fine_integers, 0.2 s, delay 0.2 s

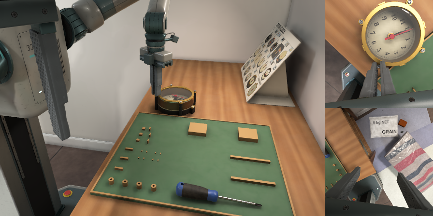R 428 -487 347, 0 0 -100, -58 -81 0, 92. L 408 224 81, 0 0 -100, 83 -56 0, 8. Base. Camera 626 -665 508, -19 86 -48, 98 21 0
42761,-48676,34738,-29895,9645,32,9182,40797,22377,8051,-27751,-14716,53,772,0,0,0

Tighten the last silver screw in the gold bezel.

42778,-48666,34733,-29892,9645,35,9182,40872,22414,8001,-31417,-83,85,0,-1,-13,-3
